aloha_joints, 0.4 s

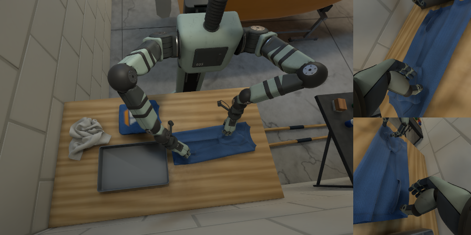R joints 123 29 15 108 -8 -6 -76, 488 -156 92, 0 0 -100, 52 86 0, 39, tips 12 14 104, 18 65 105, 3 65 105, -11 65 102. L joints 114 21 45 131 45 32 -6, 387 99 74, -15 3 -99, -96 25 16, 26, tips 12 -20 104, 18 -58 105, 3 -59 105, -11 -59 102. Torso joints 755. Base. Camera 636 -225 982, -35 7 -94, 11 99 3
[1.995, 0.373, 0.781, 2.294, 0.784, 0.561, -0.110, 0.32, 0.012, -0.020, 0.104, 0.018, -0.058, 0.105, 0.003, -0.059, 0.105, -0.011, -0.059, 0.102, 2.153, 0.499, 0.262, 1.880, -0.137, -0.103, -1.325, 0.48, 0.012, 0.014, 0.104, 0.018, 0.065, 0.105, 0.003, 0.065, 0.105, -0.011, 0.065, 0.102, 0.755, 0.000, 0.000, 0.000]

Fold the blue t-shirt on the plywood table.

[1.996, 0.335, 0.836, 2.241, 0.661, 0.518, -0.397, 0.39, 0.012, -0.017, 0.104, 0.018, -0.062, 0.105, 0.003, -0.061, 0.105, -0.011, -0.062, 0.102, 2.110, 0.467, 0.261, 1.740, -0.189, -0.297, -1.424, 0.51, 0.012, 0.013, 0.104, 0.018, 0.066, 0.105, 0.003, 0.066, 0.105, -0.011, 0.067, 0.102, 0.755, 0.000, 0.000, 0.000]
